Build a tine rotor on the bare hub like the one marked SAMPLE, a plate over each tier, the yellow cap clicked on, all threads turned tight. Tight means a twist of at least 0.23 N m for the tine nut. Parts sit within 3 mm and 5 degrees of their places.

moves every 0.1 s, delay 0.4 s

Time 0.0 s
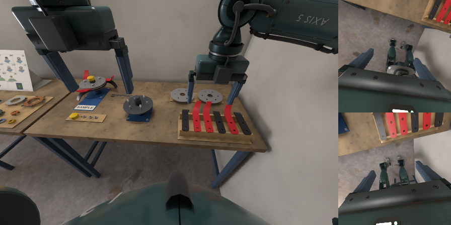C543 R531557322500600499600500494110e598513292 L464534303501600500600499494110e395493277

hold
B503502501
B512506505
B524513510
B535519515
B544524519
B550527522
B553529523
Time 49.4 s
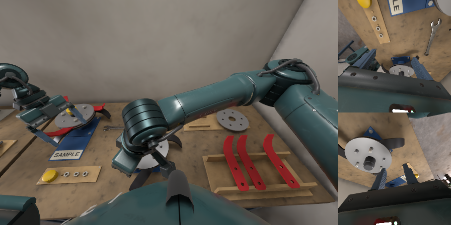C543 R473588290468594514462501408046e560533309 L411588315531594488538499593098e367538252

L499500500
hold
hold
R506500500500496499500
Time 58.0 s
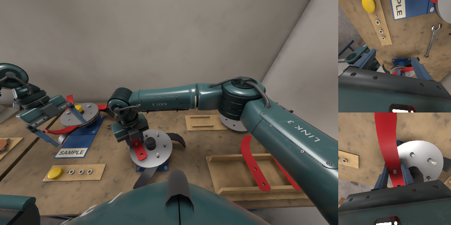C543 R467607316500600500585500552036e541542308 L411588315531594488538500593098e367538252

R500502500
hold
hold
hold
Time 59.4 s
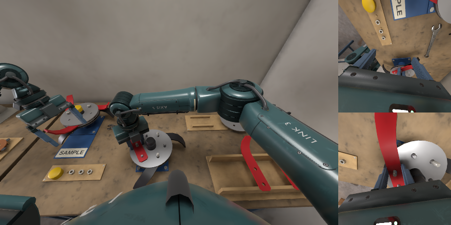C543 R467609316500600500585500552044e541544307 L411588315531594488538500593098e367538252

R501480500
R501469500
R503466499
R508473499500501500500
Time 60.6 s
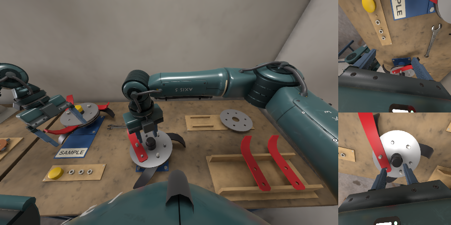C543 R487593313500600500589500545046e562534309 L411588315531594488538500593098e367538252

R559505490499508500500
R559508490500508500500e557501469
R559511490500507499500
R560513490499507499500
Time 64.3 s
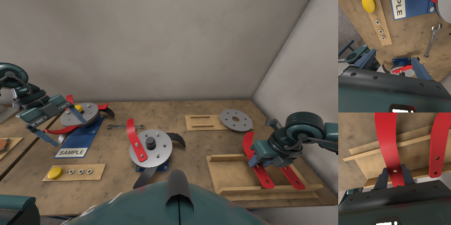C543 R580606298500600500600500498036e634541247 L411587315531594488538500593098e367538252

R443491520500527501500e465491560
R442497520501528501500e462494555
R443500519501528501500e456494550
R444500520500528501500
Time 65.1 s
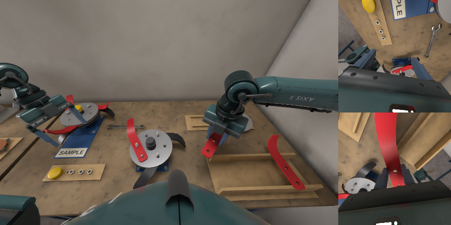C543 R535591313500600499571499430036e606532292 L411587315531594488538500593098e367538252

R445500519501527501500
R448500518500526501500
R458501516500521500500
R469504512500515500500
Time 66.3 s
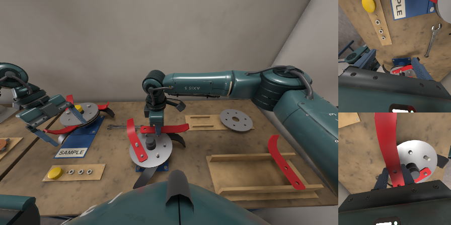C543 R489600329500600500503500400036e561537309 L411587315531594488538500593098e367538252

hold
R501499499
R501500499500501500500
R501502499
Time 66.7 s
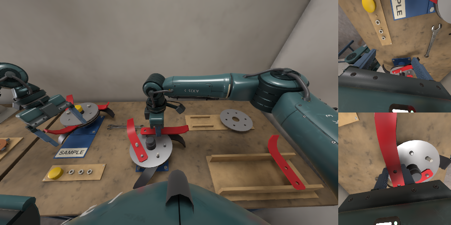C543 R489602329500600500503500400036e561538309 L411587315531594488538500593098e367538252

R500504499
R500505500
R500505500
R500504500
R500504500
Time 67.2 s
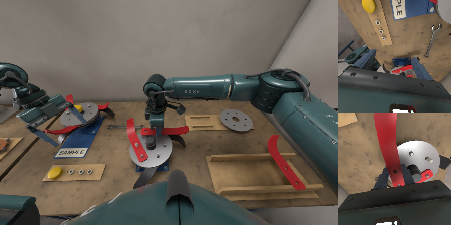C543 R490603329500600500502500400036e562539309 L411587315531594488538500593098e367538252

R500505500
R500505500
R500504500
R500504500
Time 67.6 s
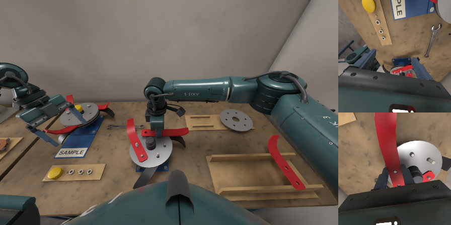C543 R490605329500600500502500400036e561540309 L411587315531594488538500593098e367538252

R500504500
R500504500
R500503500
hold
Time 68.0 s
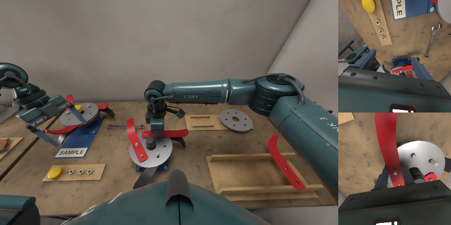C543 R489608329500600500502500400036e561541309 L411587315531594488538500593098e367538252

hold
hold
hold
R500501499500500500510
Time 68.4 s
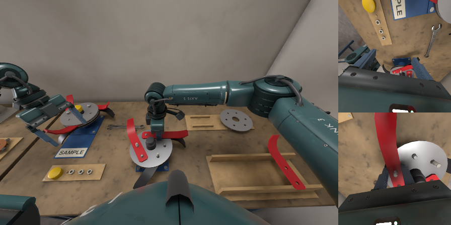C543 R489609329500600500502500400036e561542309 L411587315531594488538500593098e367538252

hold
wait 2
R500496500
R501489500
R501478501
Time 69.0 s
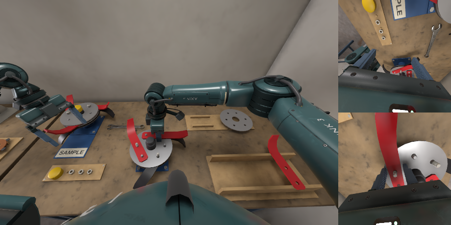C543 R489609329500600500502500400046e561542309 L411587315531594488538500593098e367538252

R500466500
R503465499500499500500
R511474497500496500500e512482498
R524486494500491500500
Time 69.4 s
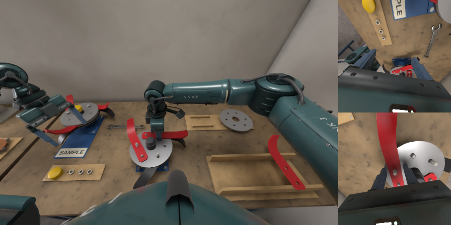C543 R490605329500600500502500400046e562539309 L411587315531594488538500593098e367538252

R539495491500486500500
R551500487500482500500
R558500486500479500500
R560500485500478499500
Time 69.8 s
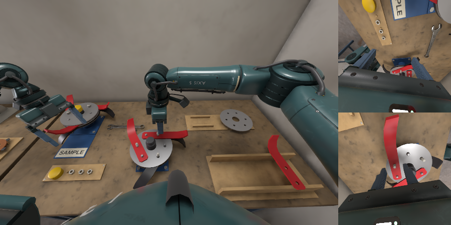C543 R495593327500600500509500400046e568532308 L411588315531594488538500593098e367538252

R561500485500478499500
R561501484500477499500
R562501484500477499500
R561503485499478499500e547502457
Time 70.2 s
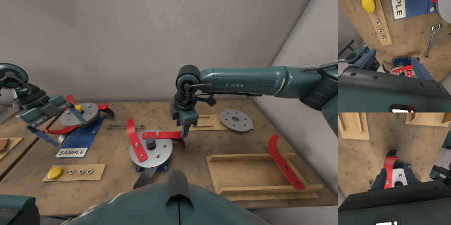C543 R519593321500600501538501408046e591533301 L411588315531594488538500593098e367538252

R561506485499478499500e545504451
R562509485500477499500e541507446
R562512485500477499500e534508444
R561515485500477499500e528509443
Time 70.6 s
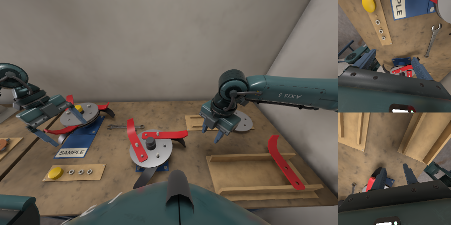C543 R545594315500600500567500426046e614534285 L411588315531594488538500593098e367538252

R560519485500478499500e522509442
R562520485500477499500
R562520484500477499500
R559516485500478499500
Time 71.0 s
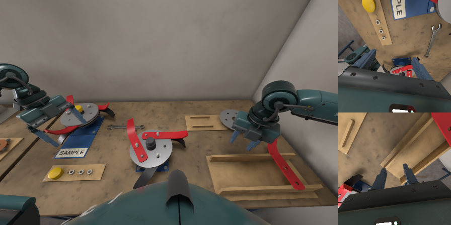C543 R572599308500600500588500452046e630538260 L411588315531594488538500593098e367538252

R555513486500479499500
R544510489500483499500
R529506493500489499500
R516503497500494500500
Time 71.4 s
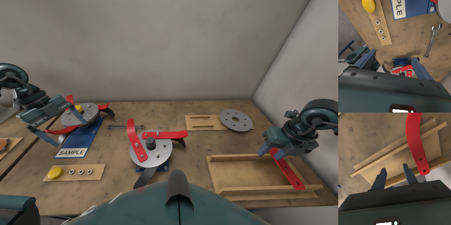C543 R598607301500600500599500484046e635540236 L411588315531594488538500593098e367538252

R506501499
hold
hold
R500500500
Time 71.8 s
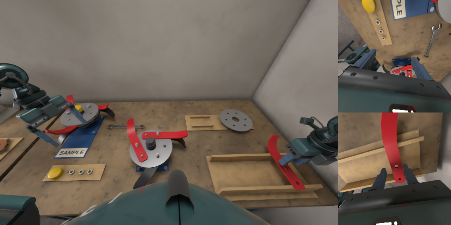C543 R612610298499600500600501502046e635540227 L411588315531594488538500593098e367538252

R500501500
R499510500
R498518500500499499500
R498518500
R499514500500500500500
R500508499
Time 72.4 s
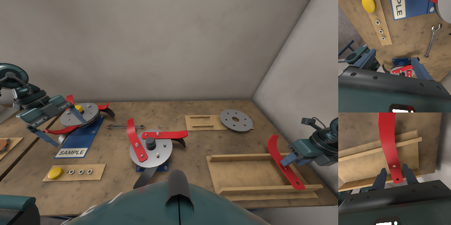C543 R613611298500600500600500502046e635540228 L411588315531594488538500593098e367538252

hold
R500500500
hold
R500500500500500500460
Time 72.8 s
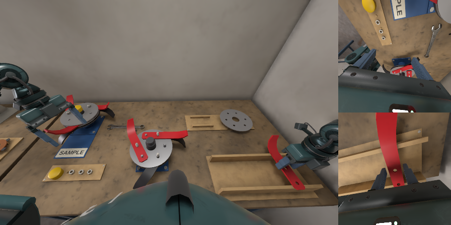C543 R612618297500600500600500503046e635541229 L411588315531594488538500593098e367538252

R500500500500500500460
R500500500500500500460
hold
hold
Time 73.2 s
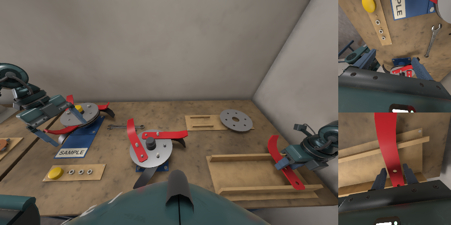C543 R612618297500600500600500503040e635541229 L411588315531594488538500593098e367538252

R500497500
R499492500500501500500
R494484501500505500500
R487477501500511500500
R475469502501521500500
R463465502501531500500
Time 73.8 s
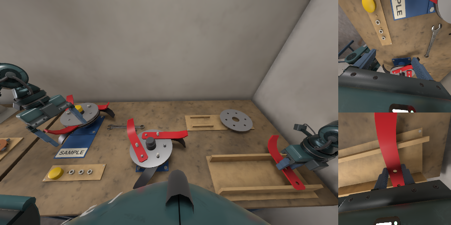C543 R612617297500600500600500503036e635541229 L411588315531594488538500593098e367538252

R456465502500537501500
R453469502500539501500
R452474503500541501500
R452481502500542501500e495491538 Le500501500
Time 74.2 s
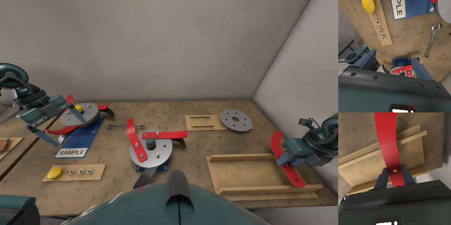C543 R604607298500600500598500478036e635540231 L411588315531594488538500593098e367538252

R453489502500541501500
R452494503500541500500
R451498502500541501500
R452500502500542501500
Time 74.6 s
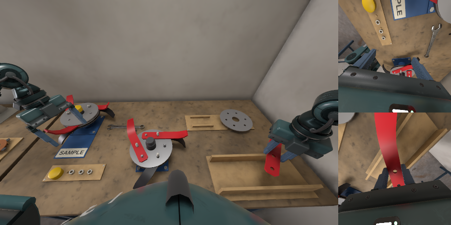C543 R584594299500600500569500427036e634538246 L411588315531594488538500593098e367538252

R452500502500542501500e476492547
R452499503500541500500e471491548
R453499503500541500500e468492545
R453499502500541501500e465494541
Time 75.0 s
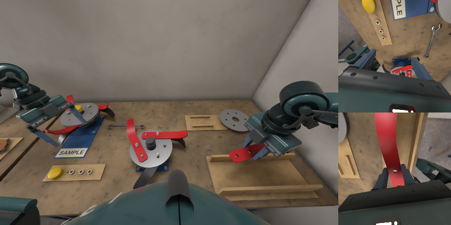C543 R563592299500600500514500401036e627536266 L411588315531594488538500593098e367538252

R453499502500542501500e459495539
R452499502499542500500e456495537
R452499502499541500500e456494532
R453499502500541500500
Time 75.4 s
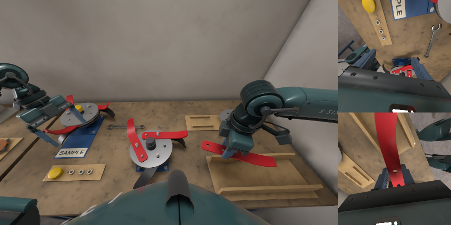C543 R542592301500600500454500411036e613532286 L411588315531594488538500593098e367538252

R453499502500542500500
R452498502500542501500
R453499502499541501500
R455499502499539500500
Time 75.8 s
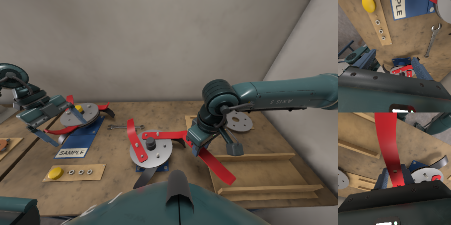C543 R521592302500600500411500455036e593530300 L411587315531594488538500593098e367538252

R461500502500534500500
R469502502500527501500
R483512501500516501500
R493521500500507500500
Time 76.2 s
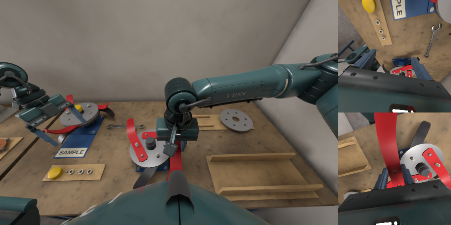C543 R501592303500600500401500515036e573529307 L411587315531594488538500593098e367538252

R498520500
R500514500
R501508500
R501504500
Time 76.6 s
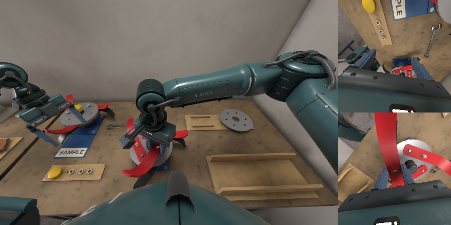C543 R490596303501600500412500547036e563531309 L411587315531594488538500593098e367538252

R500501500
hold
hold
R500499500499500501500
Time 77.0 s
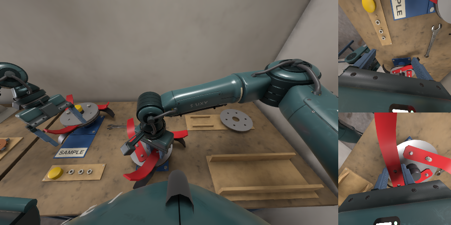C543 R489602303501600500412500548036e563533309 L411587315531594488538500593098e367538252

hold
hold
hold
R500500500
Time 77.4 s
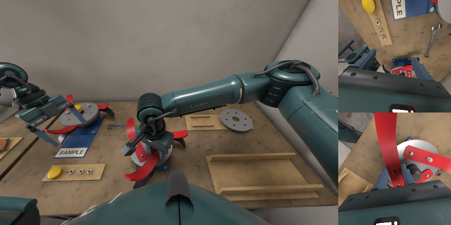C543 R489602303500600500412500548036e563534309 L411587315531594488538500593098e367538252

R500502500
R500503499
R500504499
R500504500
R500504500
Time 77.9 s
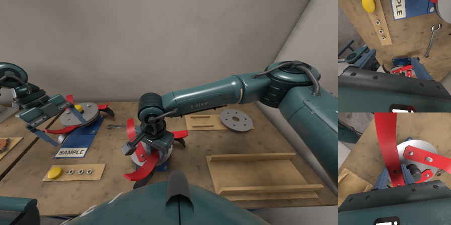C543 R489603303500600500412500548036e563534309 L411587315531594488538500593098e367538252

R500504500
R500504500
R500504500
R500504499
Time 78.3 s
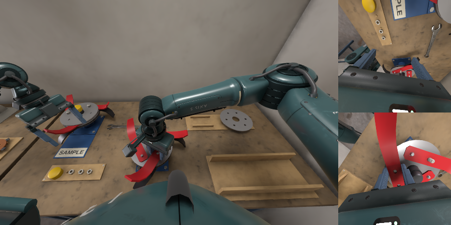C543 R489605303500600500412500548036e563535309 L411587315531594488538500593098e367538252

R499505499
R499505500
R500504500
R500503500
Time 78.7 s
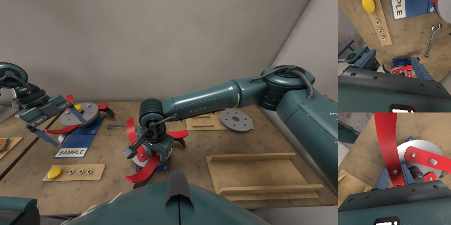C543 R489607303500600500412500548036e563536309 L411587315531594488538500593098e367538252

R500502500
hold
hold
R500501500500500500510 L500500500500500500476
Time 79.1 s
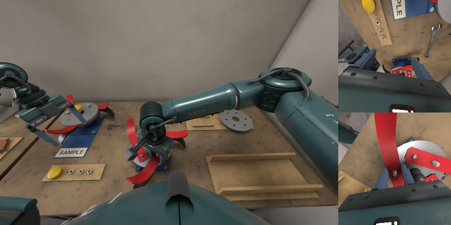C543 R489609303500600500412500548036e562538309 L411587315531594488538500593098e367538252

hold
hold
hold
hold
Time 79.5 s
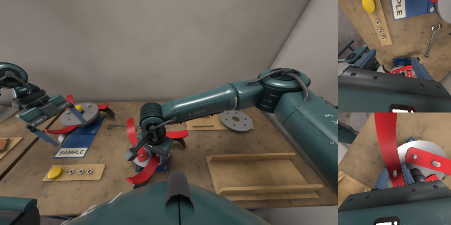C543 R489609303500600500412500548040e562538309 L411587315531594488538500593094e367538252

hold
R501497499 L504500501500499500500
R501490499 L511500502500498500500
R500477500 L523500503500497500500
R500465501 L537500505500494500500
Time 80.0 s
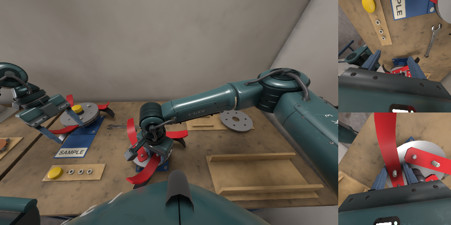C543 R489609303500600500412500548046e562538309 L411587315531594488538500593074e367538252

R500467500 L536500505500494500500e505492517
R500483500 L519500503
R500497500
hold
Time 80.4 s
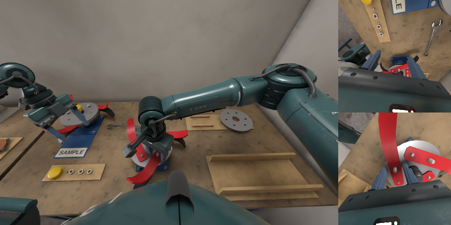C543 R489600303500600500412500548046e563533309 L421587316532594489533500595074e368537257

hold
hold
hold
L500499500
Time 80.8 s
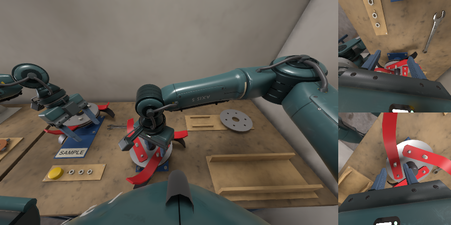C543 R489596303500600500412500548046e563531309 L425588317532594490530500595074e369536259

hold
hold
hold
R507492504501495500540 L526500504500496500500
R517486508501490499540 L552500508500492500500
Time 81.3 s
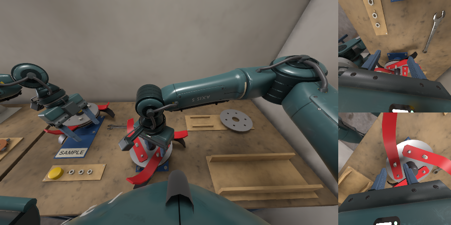C543 R489596303500600500412500548046e563531309 L425588317532594490530500595074e369536259

R531489516502481499540 L563500509500490500500e517487539
R543497522504473499540 L562500509501490500500
R550500526505468499500 L560500509501490499500
R554501528505465499500e554499482 L562500509500490499500
R555504529505464500500 L561499510500490499500
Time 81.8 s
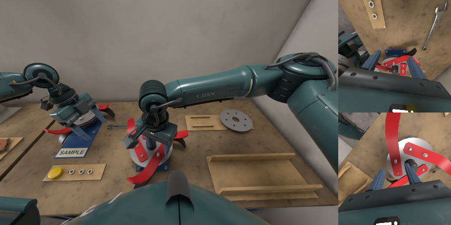C543 R494593306501600501407500538063e571529308 L440588319532594492523500597074e373532271

R555507529506464501500 L561500509500490499500
R555511528505464501500 L561501509501490500500
R554514528505464501500 L560499509501490500500e548489534
R554517528505463502500 L560499509500490499500e551490530
